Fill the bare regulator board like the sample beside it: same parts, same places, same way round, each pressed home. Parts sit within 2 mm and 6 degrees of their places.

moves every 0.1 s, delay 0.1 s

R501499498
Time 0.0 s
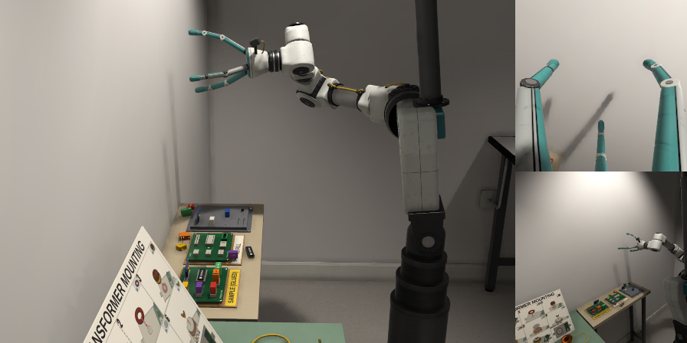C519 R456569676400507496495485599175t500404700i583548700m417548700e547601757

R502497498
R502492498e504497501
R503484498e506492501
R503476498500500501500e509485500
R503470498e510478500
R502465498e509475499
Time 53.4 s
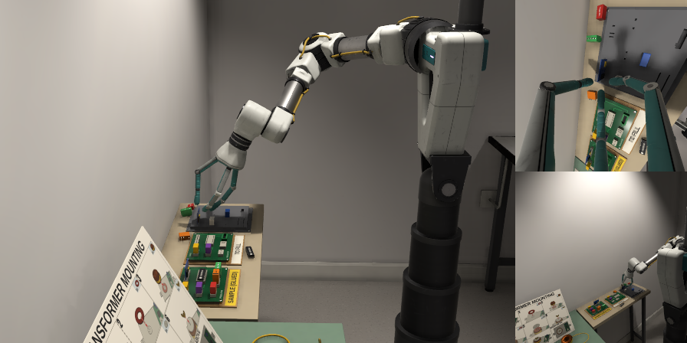C519 R462664656453588500584544470027t500475699i521513699m491506699e547564723

R493503547522461503500
R493503546522461504500
R493503545522461504500e519492514
R493504543522461503500e517494512
R494505539523461503500
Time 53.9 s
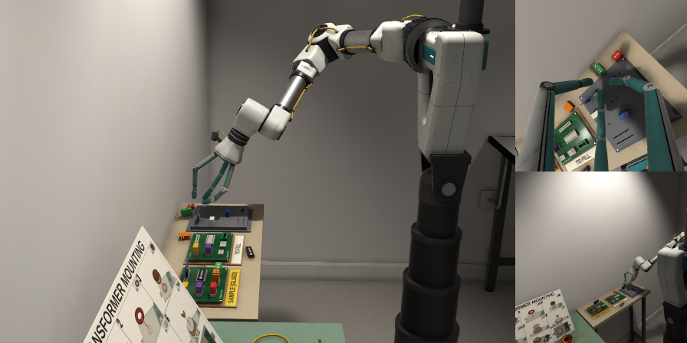C519 R459665675450587499583548530027t500475699i521513699m491506699e555558730

R495505535523462503500
R496506527521465503500
R497506520519470503500
R499505512514477502500
R500504507510484502500
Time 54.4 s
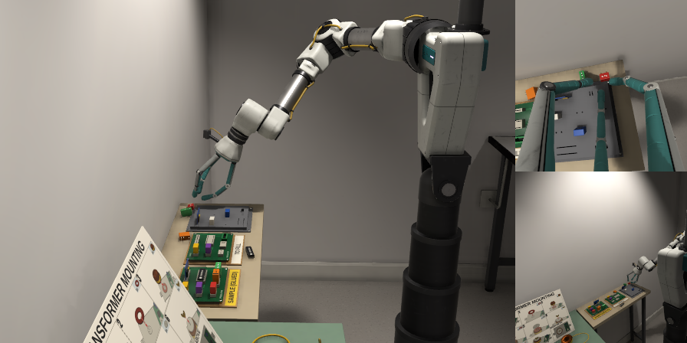C519 R456668689447585499554534577027t500475699i521513699m491506699e558556732

R501502502506490501500
hold
hold
hold
hold
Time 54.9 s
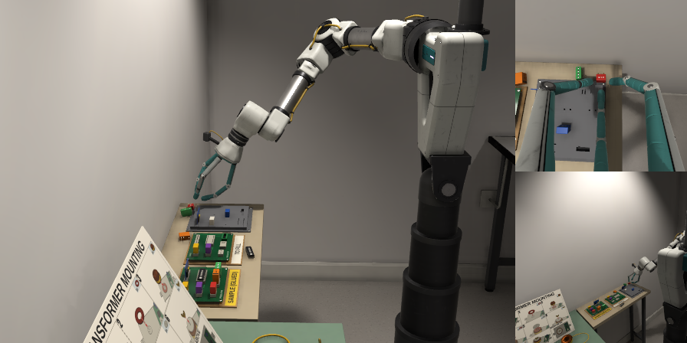C519 R456669691446584499541527587027t500475699i521513699m491506699e558556732

Rm514492493
Rm519489491
Rm517490491
Rm510494492
Rm506496493
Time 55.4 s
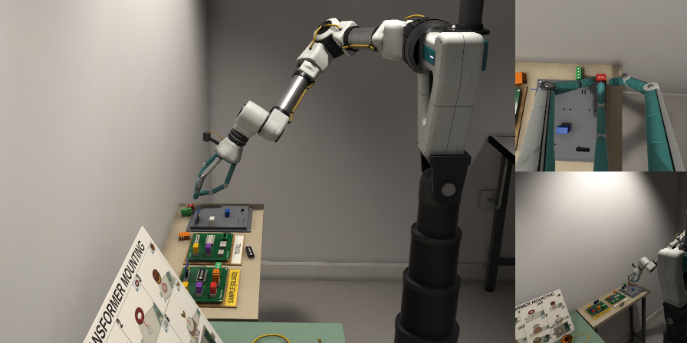C519 R456669691446584499541527587028t500475699i521513699m510494689e558556732

Rm505497493
hold
hold
hold
R498504499
R496510499
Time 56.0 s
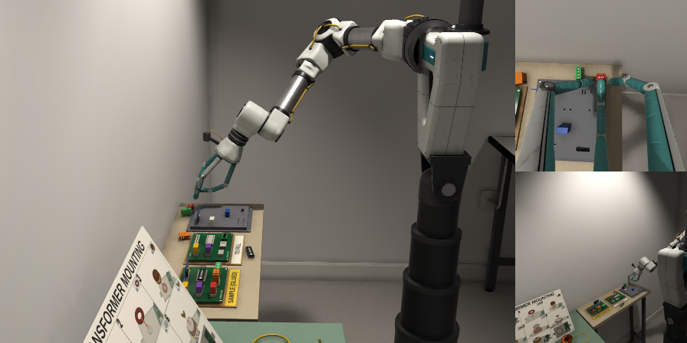C519 R456669691446584499541527587032t500475699i521513699m516491681e558556732

R492517499
R491521499500499501500
R491520499
R493518499
R496511499499500501500
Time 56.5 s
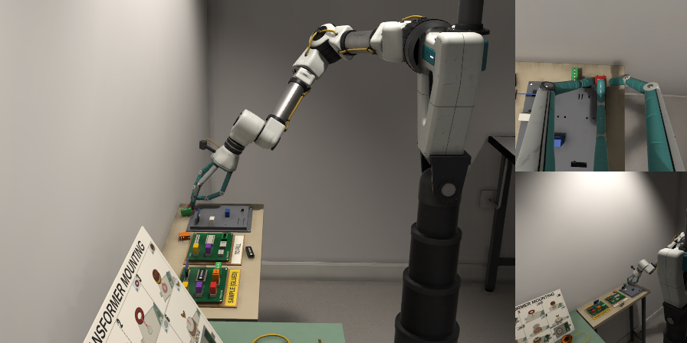C519 R453677691446584498540528587032t500475699i521513699m516491681e555559730

R498505499
hold
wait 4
R500498499
hold
hold
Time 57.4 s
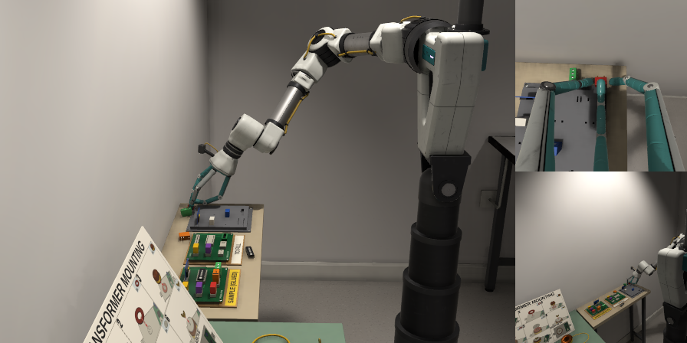C519 R452679691445584498540529587032t500475699i521513699m516491681e554562729

R501498499
hold
hold
Rt500507500i494496500
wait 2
Rt500503500i496498500
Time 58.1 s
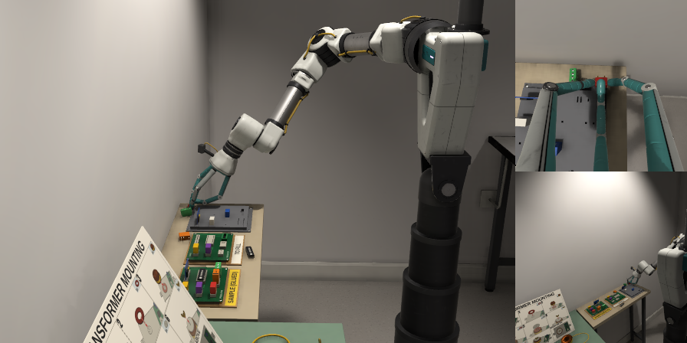C519 R452679691445584498540529587026t500480699i518510699m516491681e554562729

Rt500505500i494497500
Rt500506500i492495499
Rt500507499i491494498
Rt500507498i491492496
Rt500507497i491491495
hold
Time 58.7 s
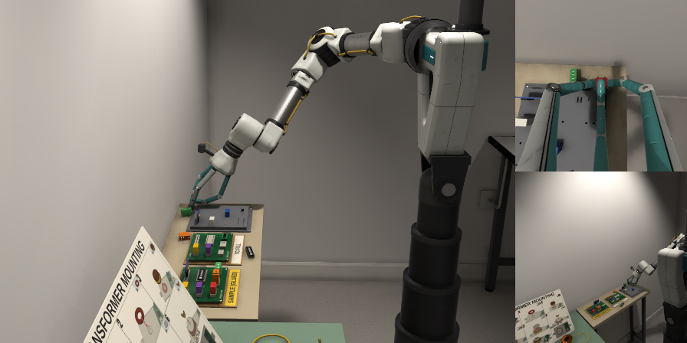C519 R452678691445584498540529587024t500482700i516510701m516491681e554562729

hold
hold
R501493499
R502487499500501500500
R503481497496506500500
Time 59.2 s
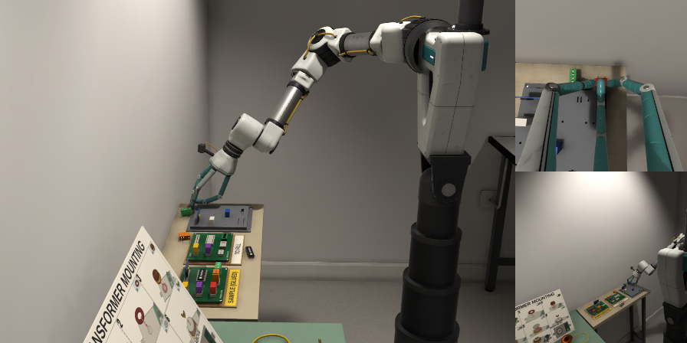C519 R452678691445584498540529587024t500482700i515511699m516491681e554562729

R506479494491514500500
R511478486485523501500
R515479477480531501500
R519480469477536501500
R520482463475538501500
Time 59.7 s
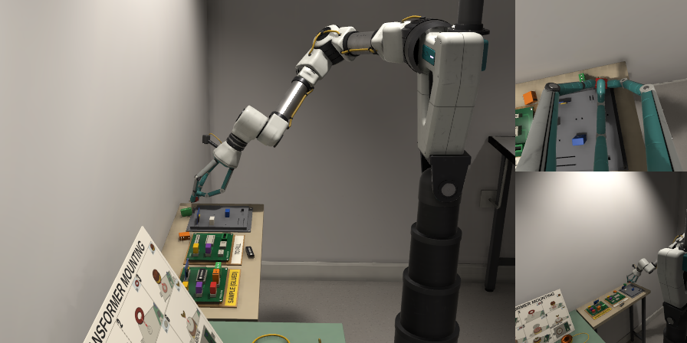C519 R455671686444583498560542568023t500482700i515511699m516491681e558561731

R520484458474539501500
R520486455474539502500
R521488452474539502500
R521489450473539502500
R520490448473539502500
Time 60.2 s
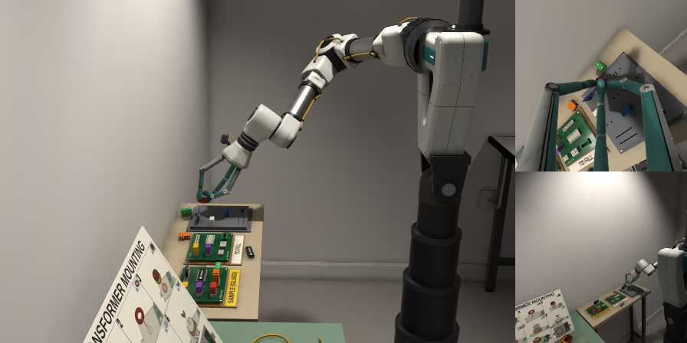C519 R462665670442581499581558512023t500482700i515511699m516491681e560567732

R519491447472538502500e490523487
R519493446472538502500e489527484
R518494446472538502500e488530481
R518495446472538502500e488534478
R516495447472538502500
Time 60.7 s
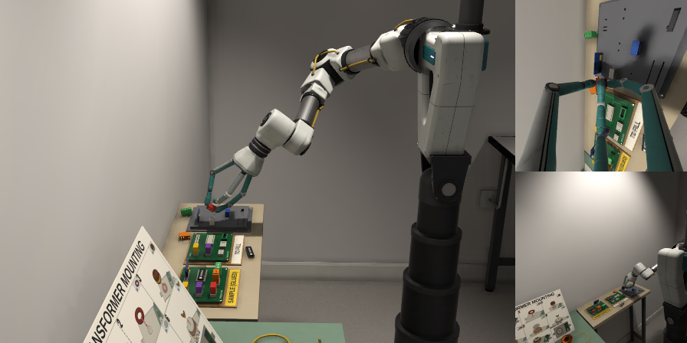C519 R469663650439579500569553450023t500482700i515511699m516491681e556578726

R516496447471537502500
R514497448471537502500
R514499449471537503500
R512500450471537503500
R511501452470537503500
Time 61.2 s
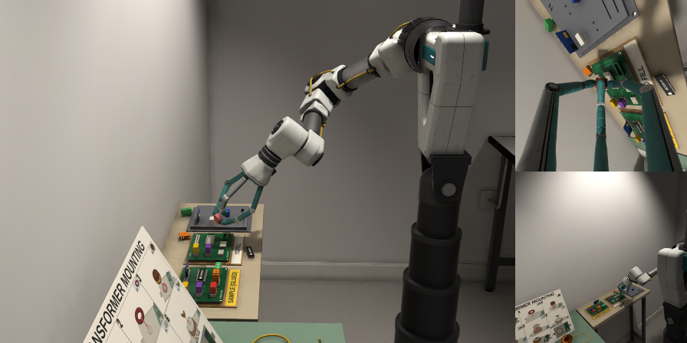C519 R474662629437578500531526408023t500482700i515511699m516491681e551593714

R509502455470537503500e502543462
R507504458470536503500e506541462
R505506462470535503500e509539463
R502508469472533503500
R501510477475529502500
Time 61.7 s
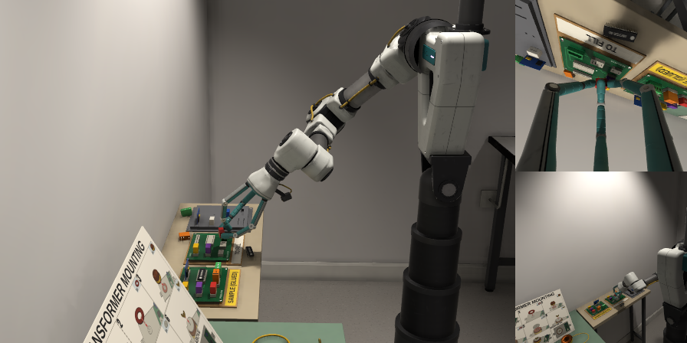C519 R476663613434575501482486403023t500482700i515511699m516491681e552611699

R500511486482521502500
R500511493489513501500
R500508497494507501500
hold
hold
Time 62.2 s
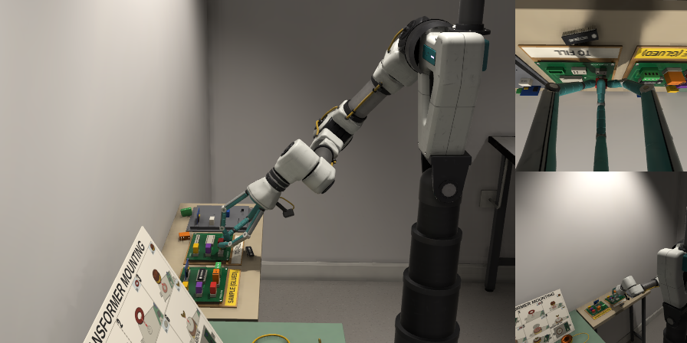C519 R476667608433575502460467414023t500482700i514511699m516491681e556620691

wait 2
R501500499501499500500
R501502499503497500500
R501504499504497500500
R501504499
R501505498
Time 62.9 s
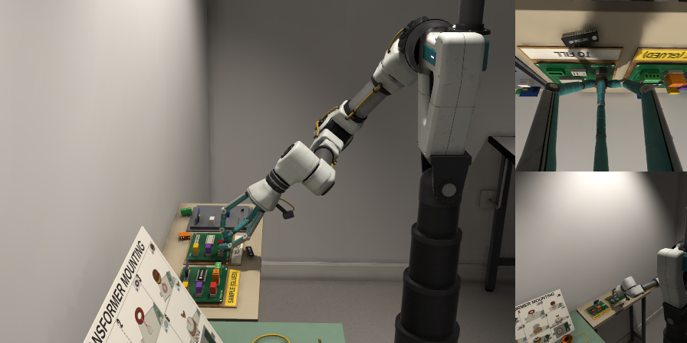C519 R476668608433574502462468413023t500482700i514511699m516491681e556620691

R501505498
R502505499
R501503499
R501501499
hold
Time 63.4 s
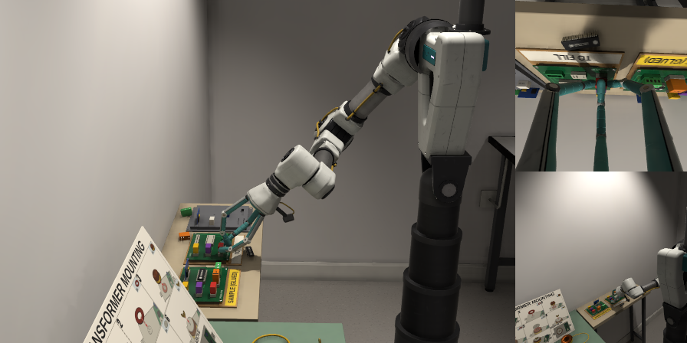C519 R476671608433574502462469413023t500482700i514511699m516491681e557620690

hold
Rt500491500i505503500
Rt500486500i508505500
Rt500486499i511507500
Rt500497500i504502500
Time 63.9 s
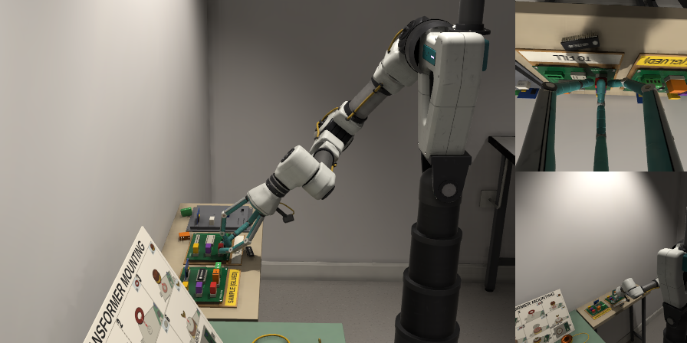C519 R476671608433574502462469413032t500474700i518513699m516491681e557620690

Rt500505500i499498500
Rt500507501i497496501
hold
Rt500502500
hold
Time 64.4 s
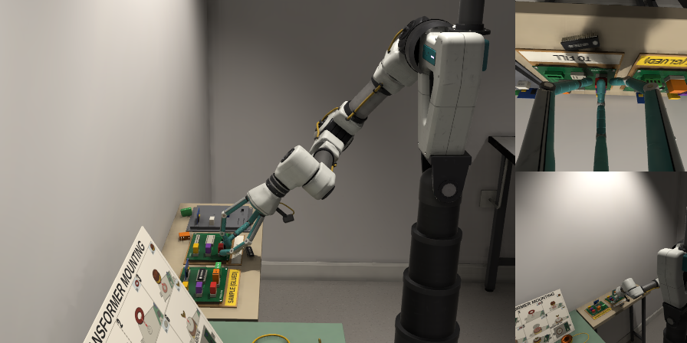C519 R476671608433574502462469413033t500475700i521513700m516491681e557620690

hold
R499496499500500499500
R496494499499500496500
R490492499499499491500
R485493499498499488500
R485495499498499488500
R487497499498500491500
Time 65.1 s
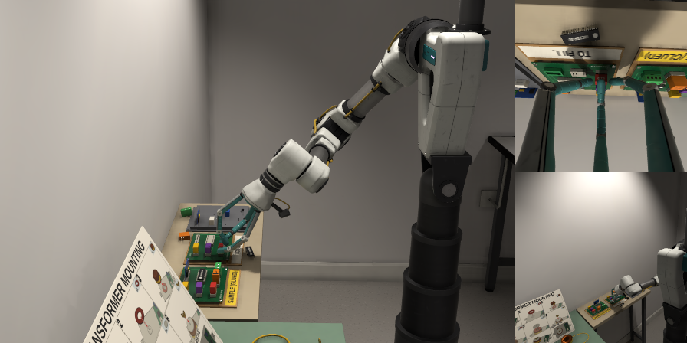C519 R474669608439579501461471413032t500475700i521512700m516491681e554618690

R493501499499500494500
R496505499
R499509499
R501512499e501500502
R502514500m500501502
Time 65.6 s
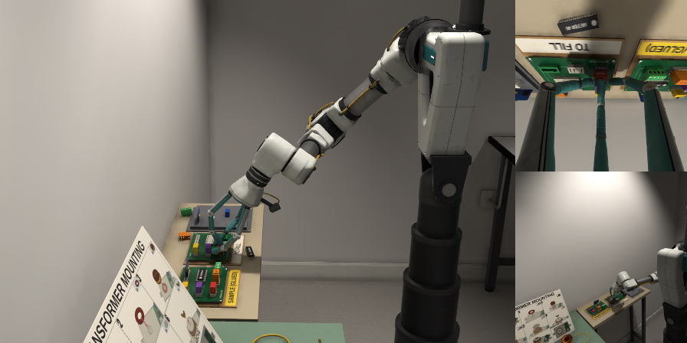C519 R470670608445584500458473413032t500475700i521512700m516490680e551617689

R502515500m500501504
Rm502501505
Rm506500504
R502507501m509500502
R502501500m511499501
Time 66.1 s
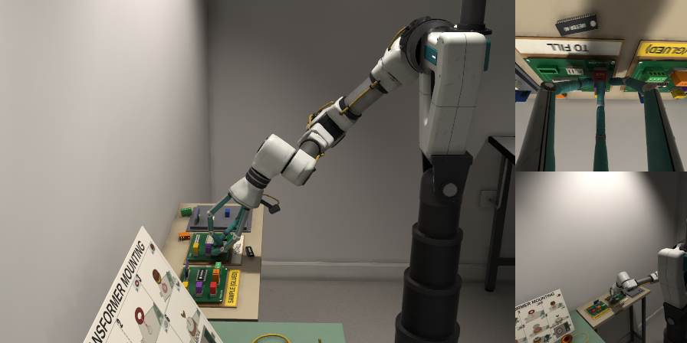C519 R470671608445584499459472413032t500475700i521512700m515490678e550616689

R502496500m512499501
R503491499m510499501
R503485499m506500501
R503480499m501501499
R501481500m493501500
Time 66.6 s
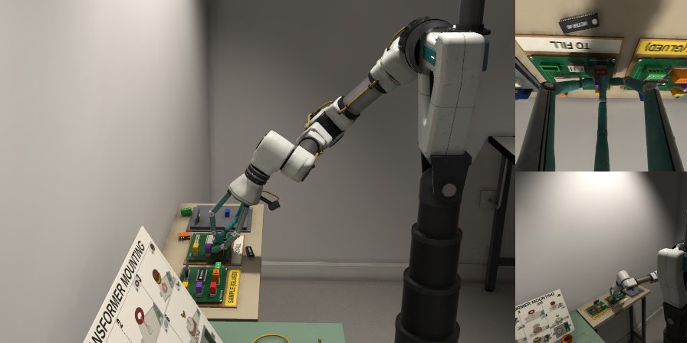C519 R471669608446584499458473413038t500475700i521512700m525490681e550616689

Rm492501500
hold
hold
Rm499500500
hold
R501498499t500501500m463521518
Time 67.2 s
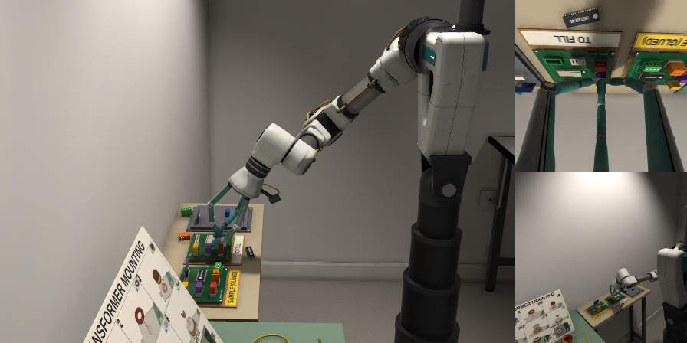C519 R471664608446584500458473413032t500475700i521512700m516491681e549615689

R501494499501498500500
R501489499504494499500i499499500
R503486500509486497500m492504502
R506485500514477494500
R509488502518469492500
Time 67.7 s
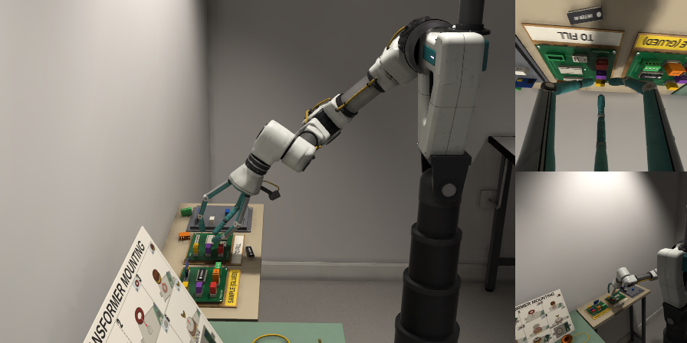C519 R471662608447585500463476410034t500476699i520512700m480512699e547613690

R513492503520463490500
R516496505520460490500e482467515
R518499505520458490500e484467515
R519501506519458490500
R520503506518457489500
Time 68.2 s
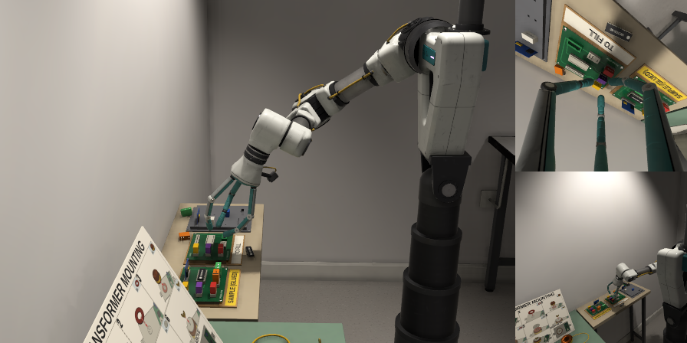C519 R476660610457590499508503400034t500476699i520512700m480512699e540602694

R520505506517457489500
R521506506515456489500
R521507506514456490500
R520507506513455490500
R520507505511455490500
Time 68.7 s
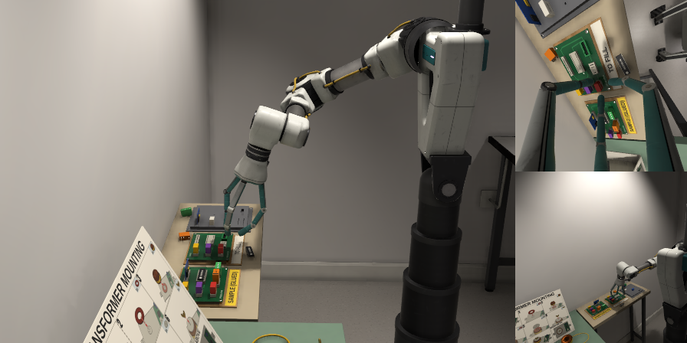C519 R485662612471596499563518425034t500476699i520512700m480512699e536592699

R519508505510455489500
R518509505509454489500
R516510505508455490500
R513510504506457491500
R511510503504462492500
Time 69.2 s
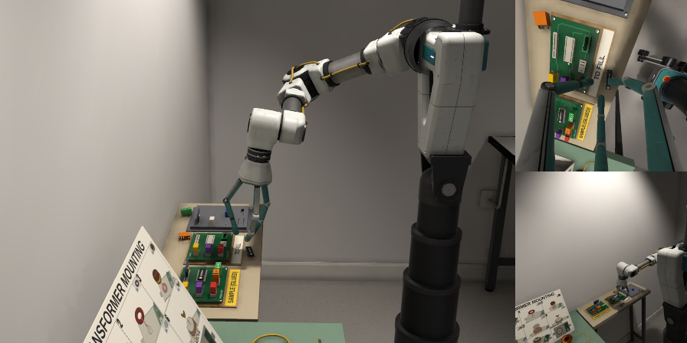C519 R493666614485599499597514478034t500476699i520512700m480512699e533584701

R507508501502470493500
R504506501502479495500
R502503499501488497500
R501501499
hold
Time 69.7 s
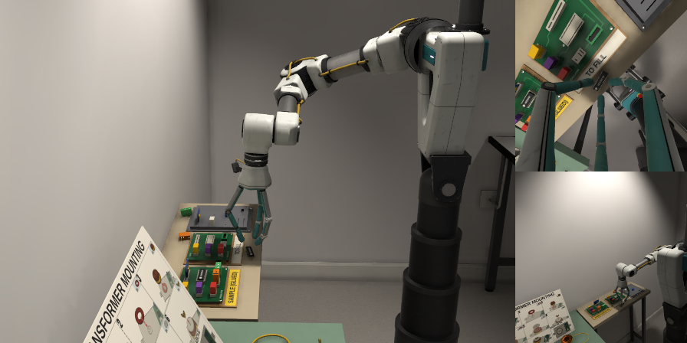C519 R496670615495600499598505517034t500476699i520512700m480512699e532581700

hold
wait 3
R501503499
R501508499
R502514499500501500500
R501518499
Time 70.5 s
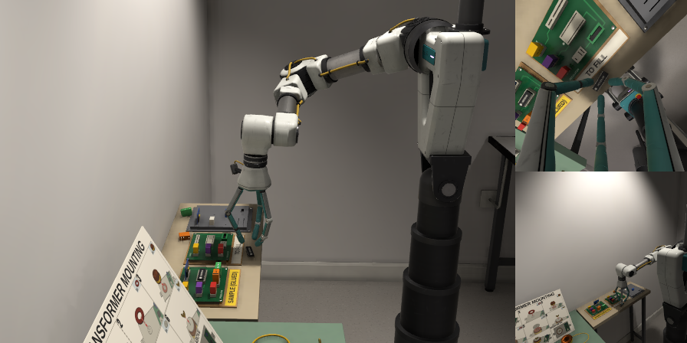C519 R496671615495600499598505519034t500476699i520512700m480512699e532582700

R501517500
R501514499500501501500
R501509499
hold
hold
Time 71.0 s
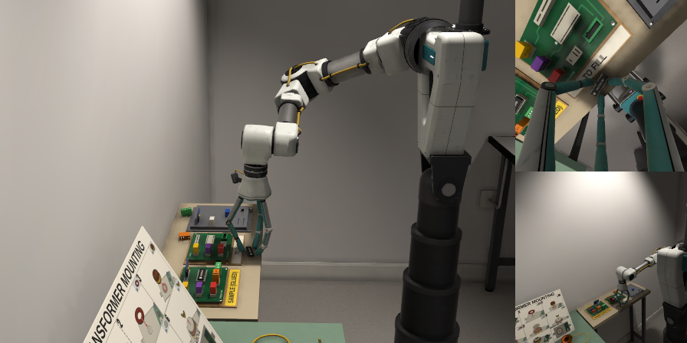C519 R496677616495600499598505518034t500476699i520512700m480512699e533585699

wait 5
R502500499
hold
hold
R501499499
hold
